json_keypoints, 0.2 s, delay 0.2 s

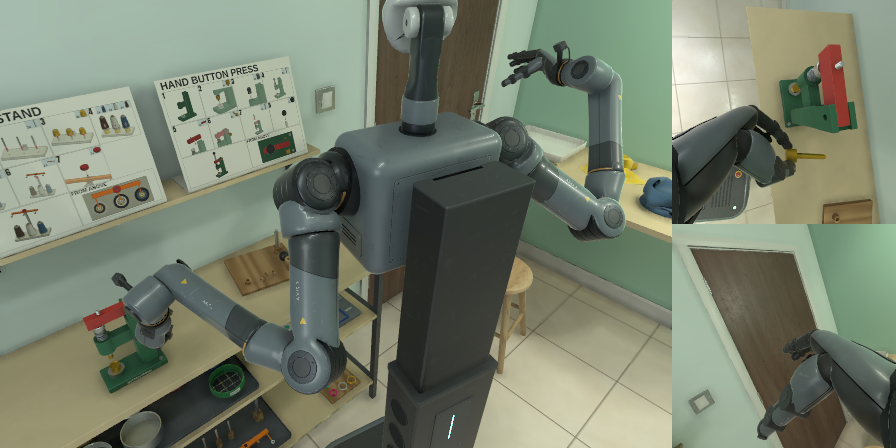R 315 -502 637, 78 46 -42, 59 -75 29, 96, tips 17 -13 122, 29 106 124, 6 107 125, -18 107 121. L 290 508 189, 73 -46 -50, 18 -58 79, 5, tips 16 -31 123, 25 -62 125, 6 -45 63, -14 -43 56. Base. Camera -571 483 946, 75 -38 -54, -46 -89 -1
{"right": {"points": [220.7, -556.9, 687.4, 280.3, -458.4, 620.3, 349.2, -545.4, 654.1], "thumb": [16.8, -12.7, 121.9], "index": [29.1, 105.9, 123.5], "middle": [5.6, 107.0, 124.6], "ring": [-18.0, 106.8, 121.1]}, "left": {"points": [202.5, 563.1, 249.8, 292.6, 500.7, 199.3, 287.9, 515.5, 179.1], "thumb": [16.4, -31.4, 123.0], "index": [24.8, -61.5, 124.5], "middle": [5.6, -45.2, 62.9], "ring": [-13.6, -42.8, 56.3]}, "base": [0.0, 0.0, 0.000]}

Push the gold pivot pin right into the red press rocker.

{"right": {"points": [220.8, -557.0, 687.4, 280.4, -458.5, 620.2, 349.3, -545.5, 654.0]}, "left": {"points": [179.4, 598.2, 267.3, 274.8, 548.5, 213.2, 267.8, 557.2, 196.6], "thumb": [20.4, -41.5, 120.0], "index": [23.9, -52.0, 121.3], "middle": [5.6, -45.2, 62.8], "ring": [-13.5, -42.8, 56.2]}}
